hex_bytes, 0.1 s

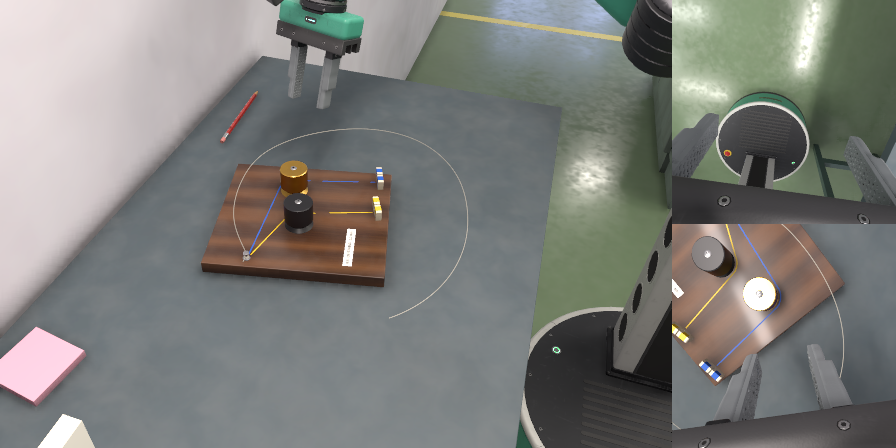R -34 463 798, -16 96 -22, -82 0 57, 41. L 478 316 204, 0 100 0, -95 0 32, 110. Camera 603, 1 67 75, 100 -1 0

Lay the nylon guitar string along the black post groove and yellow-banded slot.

7558E68167E582C836B138007FF800800800800000
